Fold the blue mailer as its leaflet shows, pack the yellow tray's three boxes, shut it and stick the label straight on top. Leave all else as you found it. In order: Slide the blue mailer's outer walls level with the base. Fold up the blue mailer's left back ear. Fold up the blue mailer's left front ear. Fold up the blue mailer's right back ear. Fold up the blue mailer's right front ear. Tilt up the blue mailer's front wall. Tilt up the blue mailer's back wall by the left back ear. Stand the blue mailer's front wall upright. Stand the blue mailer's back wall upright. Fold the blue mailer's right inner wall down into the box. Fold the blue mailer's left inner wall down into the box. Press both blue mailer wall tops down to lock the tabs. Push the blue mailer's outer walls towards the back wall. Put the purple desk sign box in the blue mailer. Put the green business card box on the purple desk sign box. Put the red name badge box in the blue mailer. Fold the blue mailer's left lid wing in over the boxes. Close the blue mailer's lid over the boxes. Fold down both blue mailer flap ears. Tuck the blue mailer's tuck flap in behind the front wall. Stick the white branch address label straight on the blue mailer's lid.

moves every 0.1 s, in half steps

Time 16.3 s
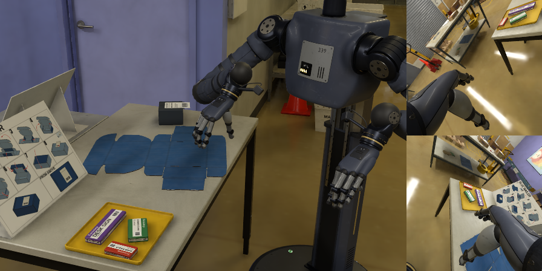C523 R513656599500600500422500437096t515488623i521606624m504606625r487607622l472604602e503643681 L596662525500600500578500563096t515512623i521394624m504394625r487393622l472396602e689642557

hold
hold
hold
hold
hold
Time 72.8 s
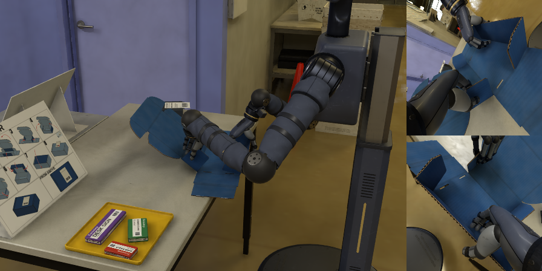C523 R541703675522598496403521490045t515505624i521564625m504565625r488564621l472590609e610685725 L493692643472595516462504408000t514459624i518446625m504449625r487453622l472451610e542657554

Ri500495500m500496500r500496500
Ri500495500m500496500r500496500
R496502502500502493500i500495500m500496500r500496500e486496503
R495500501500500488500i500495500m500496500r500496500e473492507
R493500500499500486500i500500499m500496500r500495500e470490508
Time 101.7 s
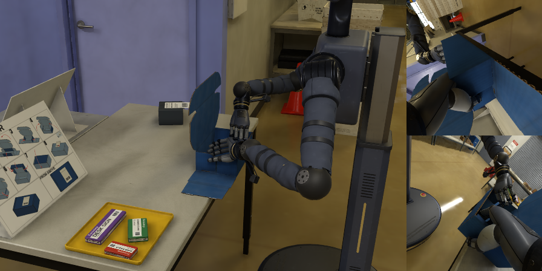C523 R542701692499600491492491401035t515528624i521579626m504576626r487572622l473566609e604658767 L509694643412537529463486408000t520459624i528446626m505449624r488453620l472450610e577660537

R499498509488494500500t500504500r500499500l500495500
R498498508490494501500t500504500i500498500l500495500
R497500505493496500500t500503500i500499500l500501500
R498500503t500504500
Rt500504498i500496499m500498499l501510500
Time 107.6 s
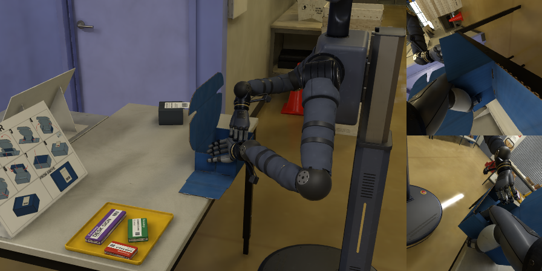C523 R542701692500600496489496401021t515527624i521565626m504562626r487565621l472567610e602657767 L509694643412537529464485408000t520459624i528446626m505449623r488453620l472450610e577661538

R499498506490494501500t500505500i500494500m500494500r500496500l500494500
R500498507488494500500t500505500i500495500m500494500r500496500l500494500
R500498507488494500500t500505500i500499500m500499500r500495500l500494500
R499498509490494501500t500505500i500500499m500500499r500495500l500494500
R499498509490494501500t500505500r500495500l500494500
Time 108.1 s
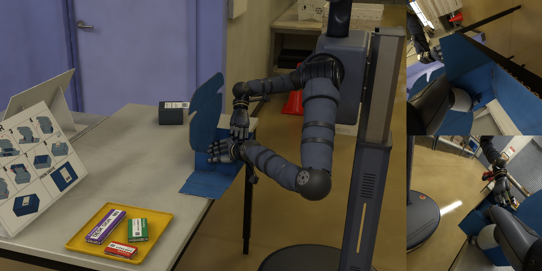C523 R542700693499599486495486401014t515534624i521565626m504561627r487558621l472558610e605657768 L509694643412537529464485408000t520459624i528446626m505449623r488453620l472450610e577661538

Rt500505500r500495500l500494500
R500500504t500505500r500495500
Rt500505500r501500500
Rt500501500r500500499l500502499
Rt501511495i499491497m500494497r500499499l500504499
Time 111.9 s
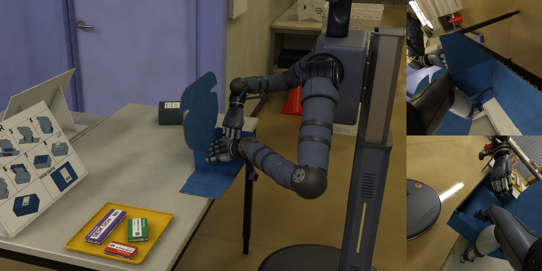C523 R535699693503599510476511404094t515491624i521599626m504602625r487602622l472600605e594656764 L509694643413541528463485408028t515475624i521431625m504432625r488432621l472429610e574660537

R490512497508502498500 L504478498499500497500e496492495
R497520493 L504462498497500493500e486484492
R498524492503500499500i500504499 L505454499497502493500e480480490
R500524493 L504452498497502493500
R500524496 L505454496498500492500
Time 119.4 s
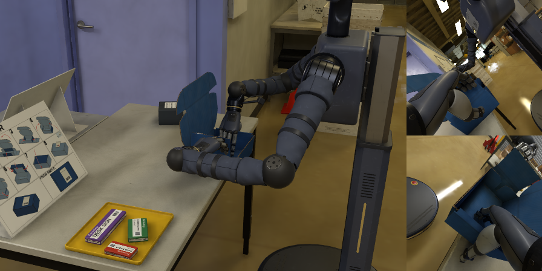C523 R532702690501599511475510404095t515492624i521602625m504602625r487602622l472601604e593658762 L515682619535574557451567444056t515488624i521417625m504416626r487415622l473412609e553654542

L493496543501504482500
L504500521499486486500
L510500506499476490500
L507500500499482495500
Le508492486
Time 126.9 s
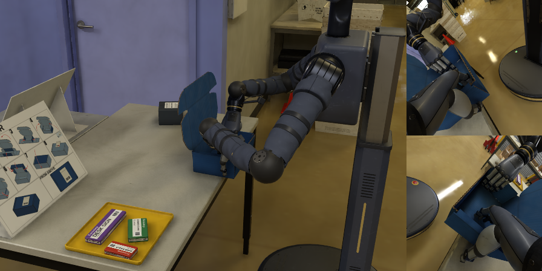C523 R532702690501599511475511404095t515492624i521602625m504602625r487602622l472601604e593658762 L524701635500600500453500412036t515476623i521423625m504426625r488427622l473425609e546653546

Lt499504501i499503501m500503501
Lt500498501
hold
L497502498i500502500
L494504499
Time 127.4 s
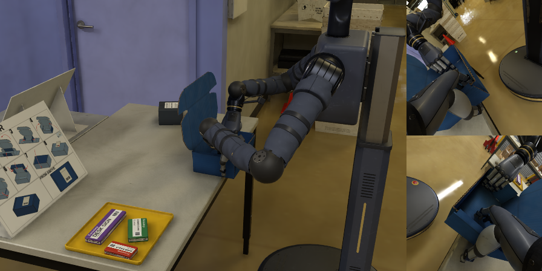C523 R532702690501599511475511404095t515492624i521602625m504602625r487602622l472601604e593658762 L524701635500600500453501412036t515478624i521426626m504428626r488427622l473425609e546653546

hold
hold
hold
L497500498500502500500t500496500i500502500r500505500l500504500
L496498495503504499500
L496498495504506498500t500496500r500505500l500504500
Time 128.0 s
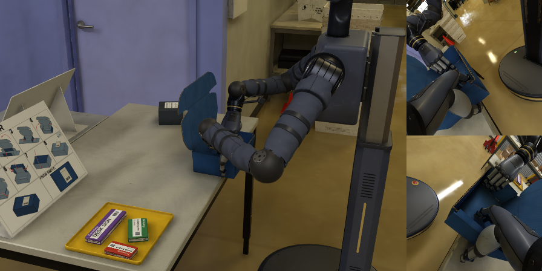C523 R532702690501599511475511404095t515492624i521602625m504602625r487602622l472601604e593658762 L523701634501600502451502413033t515475624i521426626m504428626r488432622l473429609e546653546

L497498493505506496500t500496500r500505500l500505500
L494498494507506497500i500501499r500505500l500505500
Rm499507502 L494498494508506495500t500497500r500503500l500505500
L495498492509506493500t500497500r500500499l500505500
L493500491509506493500t500497500l500505500
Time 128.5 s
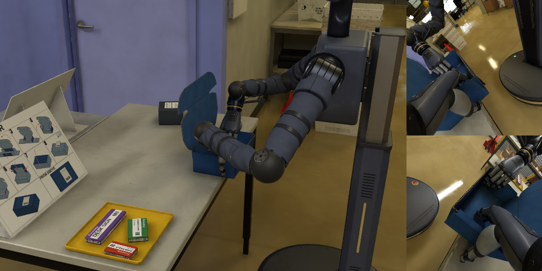C523 R533702690501599511475511404095t515492624i521602625m504602626r487602622l472601604e593658762 L523700633505600508446510416028t515470624i521426625m504429626r487434622l473436609e546652545

L493500491509506493500t500497500i500499500l500506500
L494500494509506493500t500497500l500506500
Lt500497500l500506500
Rm499507500 Lt500497500l500500499
Lt500497500
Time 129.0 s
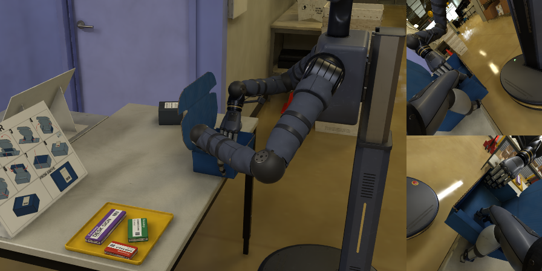C523 R533702690501599511475511404095t515492624i521602625m504602626r487602622l472601604e593658762 L522700632509599512444515419024t515466624i521425625m504429626r488434621l472440610e547653545

Lt500497500
Rm500507500 Lt500497500
Lt500497500
Lt500497500r500499500
Lt500497500
Lt500497500
Lt499500500l500497500
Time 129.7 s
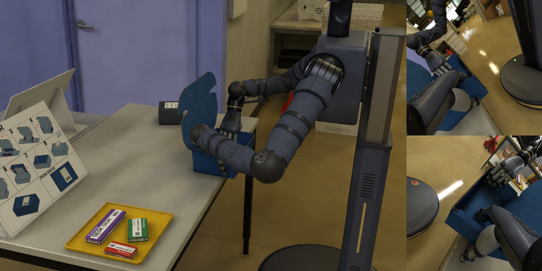C523 R533702690501599511475511404095t515492624i521602625m504602625r487602622l472601604e593658762 L522700632509599512444515419020t515461624i521425625m504429626r488433621l472438609e547653545

Lt501491497i500506500m500504499r500501500l500492500
Rm500507501 Lt502481491i500512498m500507498r500502500
Lt503473487i500516497m500509497r500503499
Lt502479490i499511497m500505498r500501500
Lt502480490
Rm499508501 Lt502480490i499509498m500503499l500501500
Lt502478489i500511497m500504499r500503499l500502500
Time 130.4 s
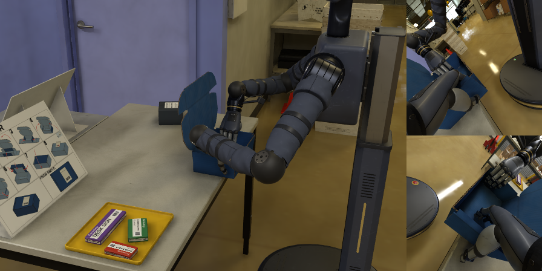C523 R532702690501599511475511404095t515492624i521602625m504602625r487602622l472601604e593658762 L522701632508599512444515418007t516455622i520431624m504434624r487434621l472431609e547652545

hold
Lm500505499
Lr500501500l500502500
hold
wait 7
Rm499509502 L502500508496498502500t501489496i500506499m500503499
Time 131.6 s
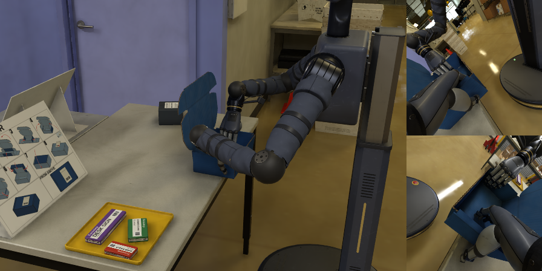C523 R532702690501599511475511404095t515492624i521602625m504602625r487602622l472601604e593658762 L522701632508599512444514418007t516455622i521431624m504435624r488437620l472434609e547652545

L505502512492492505500t500501500i500501500m500501500
L505504515490490506500t500501500i500498500m500498500r500498500l500498500
L505506515490490506500t500501499i500496500m500496500r500497500l500497500
L503508514487490506500t500500499i500495500m500495500r500495500l500495500
Rm499509500 L503510514490490506500t499509499i500491500m500492500r500492500l500493500
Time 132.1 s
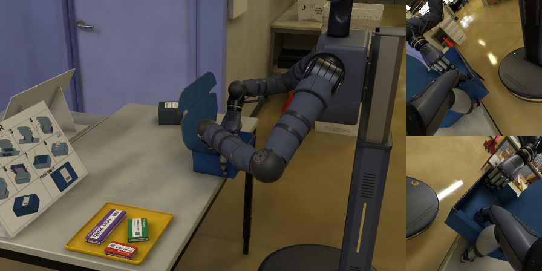C523 R533702690501599511475511404095t515492624i521602625m504601626r487602622l472601604e593658762 L523701634501600501451502413020t516464624i521427624m504431624r487434620l472430609e546652545

L503508511493494503500t499515500i500492501m500491501r500493501l500495500
Rm499510499 Lt498516500m500492501r500495501
Lt499513500i500500501m500494501r500497501
Lt500504500i500503500m500499500
Lt500499500m500503500
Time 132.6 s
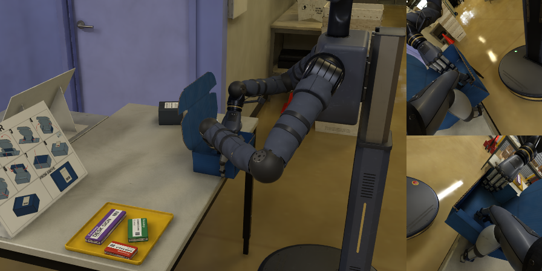C523 R533702690501599511475511404095t515492624i521602625m504603625r487602622l472601604e593658762 L523702635500600500453500412045t515481624i521421626m504421625r487427622l472426609e546653546

Lt500497501i500503500m500507500
Rm499508500 Li500503500r500501500
Li500501500m501500500r500503500l500503500
L497500498503502499500t500495500i500499500m500499500r500505500l500506500
L495498497504504498500t500495500r500505500
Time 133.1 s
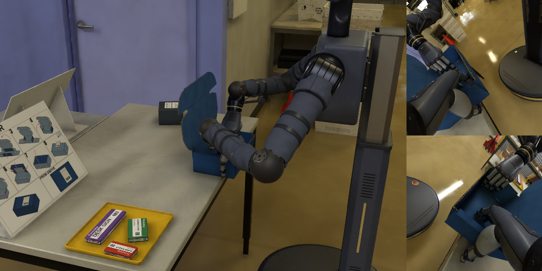C523 R533702690501599511475511404095t515492624i521602625m504603625r487602622l472601604e593658762 L523701635500600501452501412038t515477625i521422626m504424625r487429622l472430609e546653546

L494498494504506498500t500495500r500505500l500505500
L494498494504506498500t500495500r500500499l500505500
L494498494505506496500t500495500r500499499l500505500
L494498494508506495500t500495500l500505500
Rm500507501 L495500492510506494500t500496500l500505500
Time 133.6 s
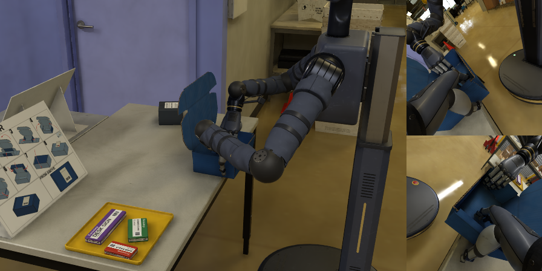C523 R533702690501599511475511404095t515492624i521602625m504603625r487602622l472601604e593658762 L523700633504600506447507415031t515469625i521421626m504424625r487429621l472437609e546652545

L493500491510506494500t500496500l500501500
L493500491509506493500t500496500l500499500
L494500494509506493500t500496500l501499500
L495500497t500496500
L497500498t500496500
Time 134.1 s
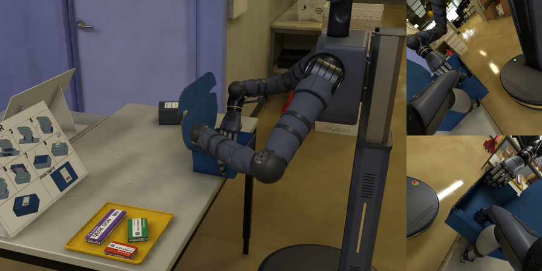C523 R533702690501599511475511404095t515492624i521602625m504602625r487602622l472601604e593658762 L522700632508599513444515419026t515464625i521421626m504424625r487429621l472435609e547653545

Lt500496500
Lt500496500
Lt500495500
Lt500492497i500505499m500503499l500491500
Rm499507501 Lt502482491i500511498m500506498r500502500
L497500501501500498500t503476488i500515497m500508498
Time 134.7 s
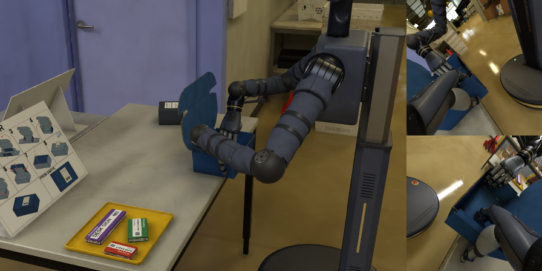C523 R532702690501599511475511404095t515492624i521602625m504602625r487602622l472601604e593658762 L522700632508599512444515419018t515459624i521424625m504427625r487429621l472429610e547652545

Rm499507501 L499500502t502481491i500510498m500505499
Lt502482491i499507499r501500500l500501500
Rm499508501 Lt502479489i499507499m500502500r500499500
hold
Lt502478489i500509498m500503499r500503500
Lr500503500l500502500
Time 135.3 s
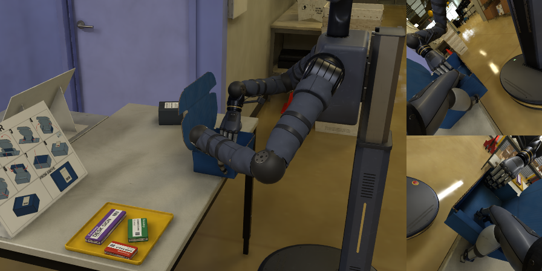C523 R532702690501599511475511404094t515492624i521602625m504601625r487602622l472601604e593658762 L522701631509599512444515418008t516454622i521430624m504433624r488432621l472428610e547652545

hold
Rm499509501 Lt502478489i500509498r500502500
Lr500501500
Li500510498m501503499r500499500
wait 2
Lr500501500
Lm500503499r500502500
hold
Rm498510501 Lr500499500
Lr500498500
hold
Lr500501500
Lr500503500
Lt501481491i500508498r500502500
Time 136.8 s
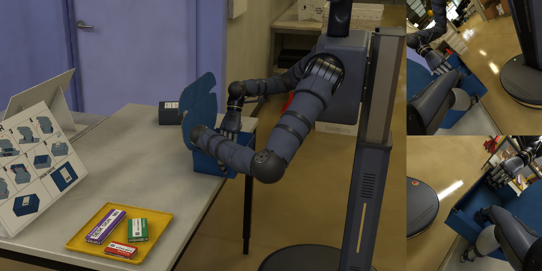C523 R533702690501599511475511404095t515492624i521602625m504601626r487602622l472601604e593658762 L522701631509599512444515418007t516454622i521430624m504433623r488434621l472430610e547652545

L502500508497498501500t500492497i500503500m500501500r500499500
Rm499511500 L505502512492494505500t500501500i500499500m500499500r500497500l500499500
L505504515489492507500t500502500i500498500m500498500r500496500l500498500
L504506516489490507500t500502499i500496500m500496500r500495500l500496500
L503508514490490506500t500501499i500496500m500496500r500495500l500495500
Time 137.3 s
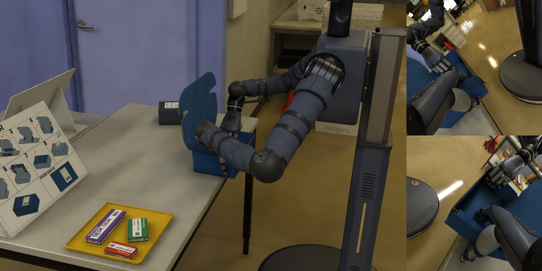C523 R533702690501599511475511404095t515492624i521602625m504602626r487602622l472601604e593658762 L522701633504600506448507415015t516460624i521428624m504432623r488431621l472428610e546652545

Rm499510499 L503510514490490506500t499512500i500492501m500491501r500494500l500495500
L503508511492494505500t498516500i500491501m500490502r500498500l500499500
Lt498517499i500494500m500491501r500501500
Lt499511500i500498500m500495501
Lt500503500m500501500
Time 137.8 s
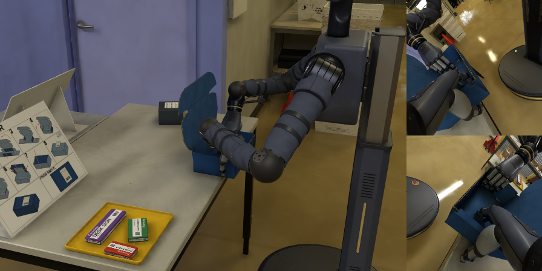C523 R533702691501599511475511404095t515492624i521602625m504603624r487602622l472601604e593658762 L523702635500600500452500412045t515479624i521418625m504420625r487426621l472425610e546653546

Lt500498501i500503500m500505500
Rm499508501 Li500505500m500507500r500502500
Li500506500m500507500
Lt500499500m500506500
Li500504500m500505500r500500501l501501500
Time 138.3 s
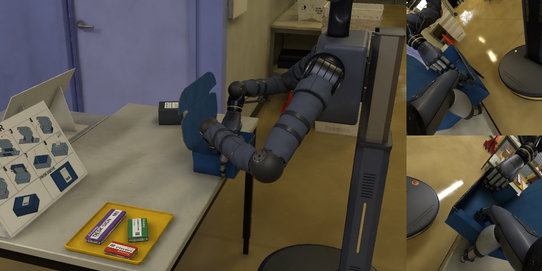C523 R533702690501599511475511404095t515492624i521602625m504603625r487602622l472601604e593658762 L523702635500600500452500412039t515478624i521423625m504426626r487428621l472425610e546653546

Rm499508501 Lr500499500
Lm500503499
hold
R502522504t500504500i500495500m499501501r500497500l500497502 Lt500497500i500504500r500504500l500502500
R502508504t500513500i500487500m500488501r500489500l500490504 L501506498504498498500t500495500i500505500m500501500l500503500
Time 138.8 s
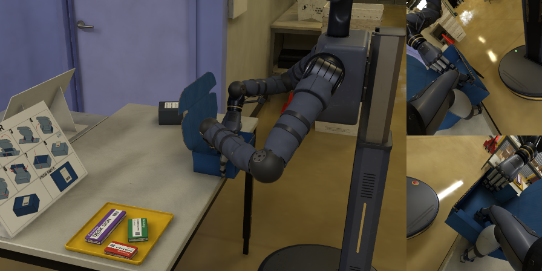C523 R533702690501599511475511404094t515493624i521600625m504602625r487602622l472600605e593658762 L523702635500600500452500412035t515478624i521426625m504428625r487428621l473426610e546653546

R502486504t500513500i500487500m500487501r500489500l500490504 L505508499505496496500i500502500r500505500
R502452508499500497500t500512500i500488500r500489500l500492503 L504508498504500498500t500496500i500499500m500499500r500505500l500504500
R500420512485502502500t500513500i500488500m500489500r500489500l500491501 L502504497503506499500t500496500m500499500r500505500l500505500
R500410507475502506500t500507500i500494500m500488499r500489500 L502502497501510498500t500496500r500505500
R499414495470500508500t500505500i500495500r500495500l500494500 L501502498500510500500t500497499i500502500m500501500r500499500l500500499
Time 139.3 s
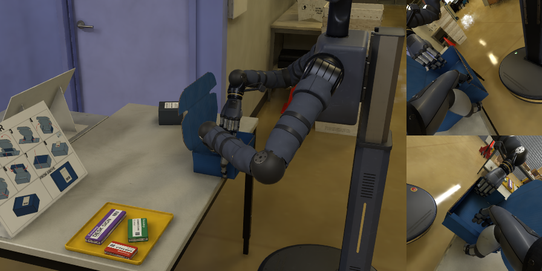C523 R533690692502600505474505404059t515511624i521582625m504587626r487586622l472586609e594654766 L524703634502600503451504413030t515472625i521427625m504428625r487434622l473432610e547653545

R493442477473500507500t500503500i500498500m500495500r500495500l500497500 L498502499501506498500t501487496i500508498m500504499
R488476465479500504500m500501500 L498500496504504498500t502476491i499514497m500507498
R491500472487500502500t501511499i500493500m500499500 L498498496504504498500t502474490i499516496m500507498r500501499
R497512486t500501500i500499500m500499500l500499500 L498498496504504498500t502482493r500503499
Rt500508499i500495500m500495500 L498498499504504498500i500514496m500505499r500504499l500503500
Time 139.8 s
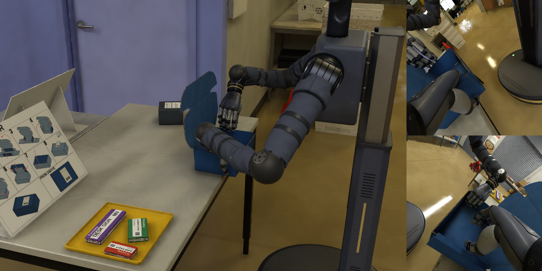C523 R531681685497599486474486404043t515520624i521575625m504579625r487579622l473581609e594655765 L523703633504600506446507416008t516457620i520433624m504435623r487434621l473431609e547653545

Rt500495500i500503500m500499500 L499498497504504498500i500515496
R500502500 Lt501487495i500516496m500505499l500503500
Lt501486495r500502500l500503500
Lt501485494m500505499
R500500500 Lt502483493i499515495m500506498l500503500
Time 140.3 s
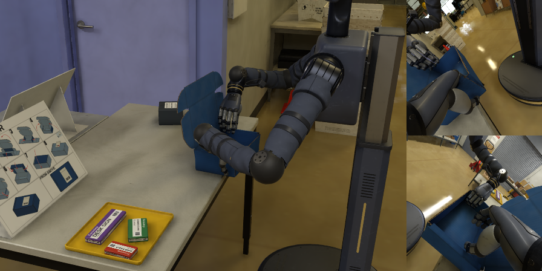C523 R531681685497599486474486404048t515515624i521578625m504578625r487579622l473581609e594656765 L523702633505600507445509417007t516458621i521436625m504437624r487438621l472435609e547653545

Lr500502500
hold
L502500501
R502498501 L503498502
Li500516495m500507498r501503499
hold
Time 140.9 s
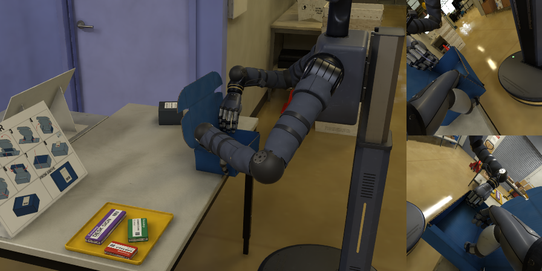C523 R531681685497599486474486404048t515515624i521578625m504578625r487579622l473581609e595655765 L524702633505600507445509417007t515459622i521436625m504438624r488439621l472437609e547653545

hold
Lt502482493m501507497l500501500
L498500499
R495496504500498500500 L497500501500496500500
R490494506500496500500 L495500501500492500500
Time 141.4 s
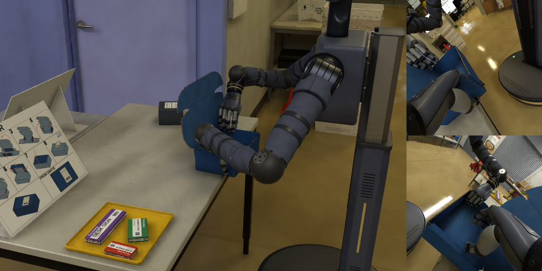C523 R530681686497599486475486404048t515515624i521578625m504578625r487579622l473581609e594655765 L523702633505600507446509416007t516459622i521437625m504438624r488440621l472438609e547653545

R488492505500496500500 L493500500500492500500
R490492506500496500500 L492500502500490500500
R489492507 L491500504500488500500t502481492m500508496l500501500
R490494506500496500500 L493498503502490501500
R492496505 L493498503502492501500
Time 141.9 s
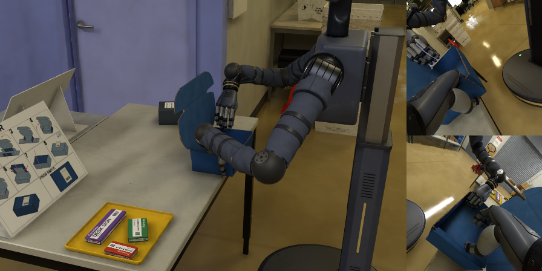C523 R527679687497599486479486403048t515515624i521578625m504578625r487579622l473581609e591654765 L521702634504600508454509412006t515459622i521437625m504438624r488439621l472439609e547653545

R493500503 L496504502500494500500
R496508502 L499510502
R499512502 L502512501e498498499
hold
L501504498
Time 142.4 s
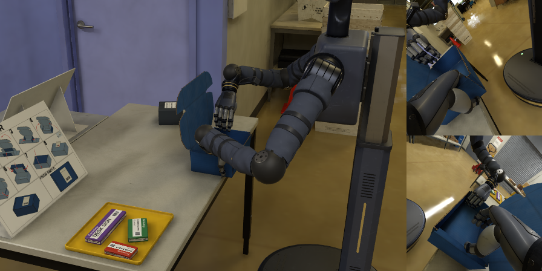C523 R527680688497599486479486403048t515515624i521578625m504578625r487579622l473581609e591654764 L521703634504600508456509411006t515459622i521437625m504438624r488440621l472439609e547652544

hold
hold
L502506504509504496500t502484494i499513496r500501500
L505508508517510491500t501488496i499511497m500507497
L504514505518508490500t501490497i499509497m500506497
L502520501514502492500t500492497i500509497
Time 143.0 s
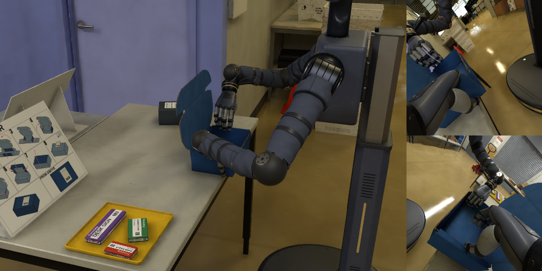C523 R527680688497599486479486403048t515515624i521578625m504578625r487579622l473581609e591654764 L521704636509598517453519414007t516460623i521436625m504439624r488440621l472439609e548654545

L501522498t500493498i500508498m501504498
L501526498502502497500t501489496i500506498m500501501
Rt499500501 L501530498t501490497m500500501
R496502500500498500500 L501534498
Lt500491497i500506499
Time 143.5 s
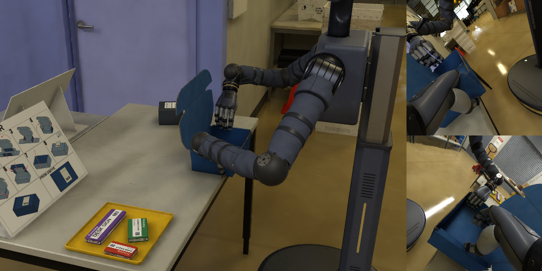C523 R527680688497599486480486403048t515516625i521578625m504578625r487579622l473581609e591654764 L521704636510598519453522414007t516460623i521436625m504439624r488441621l472439609e549654545

R496504500500500500500
Rt499499500 Lt500492498
hold
L501534498i500505499r500499500
R499508502
R502514504500502500500e512498507
R501520503
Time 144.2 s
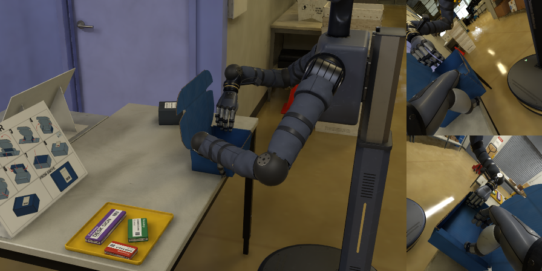C523 R528681688496599487479486403048t515516625i521578625m504578625r487579622l473581609e592654765 L521704636509598519453521414007t516460623i521437625m504439624r488440621l472439609e549654545

R497526498
R492528493t499499499
R491530492
R492536493
R493540496497500498500
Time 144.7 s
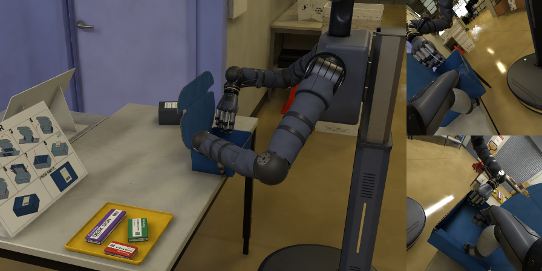C523 R528683687496599488478488403051t516513623i521578625m504578625r487579622l473581609e592655764 L522704636508598517453519414008t516461623i521437625m504439624r488440621l472439609e548654546

R495540497t498502501
Rt498503502
Rt497503502
Rt497503502
Rt497504502
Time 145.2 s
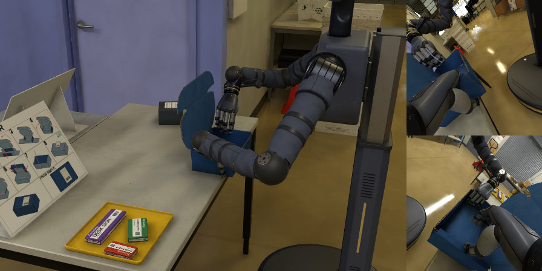C523 R528683687496599490478489403050t516514624i521578625m504578625r487579622l473581609e591654764 L522704636508598517453519414008t516461623i521437625m504439624r488440621l472439609e548654546

hold
R495536497t496504502 L501532498t501489496i500507498
R495510497t496504501 L501520498t502480492i499512497m500504499r500501500
R494482494493502500500t496504501 L501508498t502477490i499514496m500505498
R487466487494512506500 L499506497t503476490
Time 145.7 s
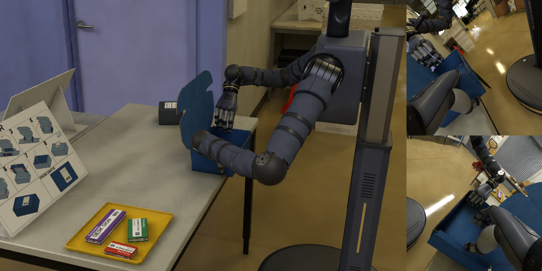C523 R527680687496599489476488404047t513516626i521578625m504578625r487579622l473581609e591654764 L521704636510598517453520414007t516460622i521437625m504439624r488440621l472439609e548654545

R481462473497524512500t498504499 L501506498i500514495r500502500
R470474449501526514500t502499499 Lm501505498
R457488428502522513500
R451496418502522508500t503497499
R450498417502522508500
